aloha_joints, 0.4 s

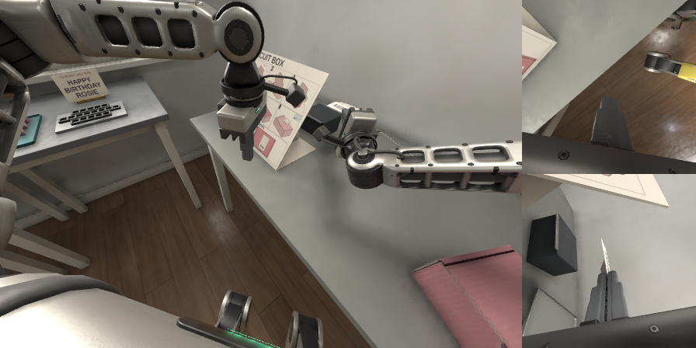R joints 94 31 -119 108 -14 -73 28, 599 -91 179, 99 11 0, 0 0 100, 0. L joints 111 38 -99 112 106 -88 -22, 389 122 166, 0 1 -100, -100 7 0, 0. Torso joints 326. Base. Head 15 48. Camera 117 20 418, 65 17 -74, 25 -97 0
[1.929, 0.659, -1.735, 1.949, 1.852, -1.528, -0.385, 0.00, 1.646, 0.536, -2.074, 1.878, -0.237, -1.273, 0.483, 0.00, 0.326, 0.000, 0.000, 0.000, 0.258, 0.830]

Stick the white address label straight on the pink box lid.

[1.929, 0.658, -1.735, 1.949, 1.852, -1.528, -0.383, 0.00, 1.646, 0.538, -2.075, 1.881, -0.238, -1.275, 0.483, 0.00, 0.326, -0.005, 0.000, -0.049, 0.257, 0.829]
